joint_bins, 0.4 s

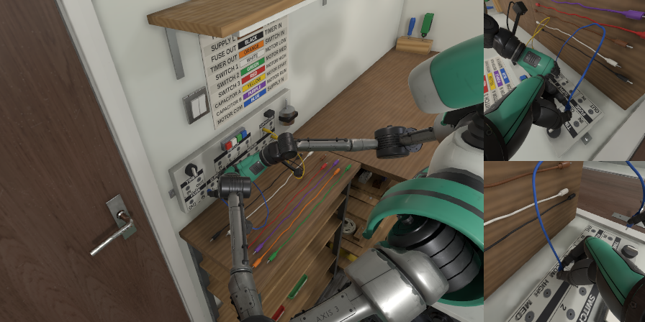R joints 51 15 -55 84 25 -51 -62, 631 26 114, 84 -18 -51, 2 95 -32, 0, tips 13 36 126, 16 58 127, 6 44 66, -10 42 58, -21 41 53. L joints 48 59 -46 115 57 -51 -68, 567 197 193, 82 20 -54, -2 94 33, 1, tips 14 -35 124, 16 -59 125, 7 -45 66, -10 -42 58, -22 -41 53. Torso joints 283. Base. Camera 26 596 831, 56 -54 -63, -74 -66 -9

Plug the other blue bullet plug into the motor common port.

139 123 122 112 137 126 112 0 128 137 123 130 119 124 128 129 126 128 129 128 128 129 127 128 127 128 127 128 128 127 0 127 128 127 128 128 128 128 128 128 128 128 129 128 128 128 128 128 128 128
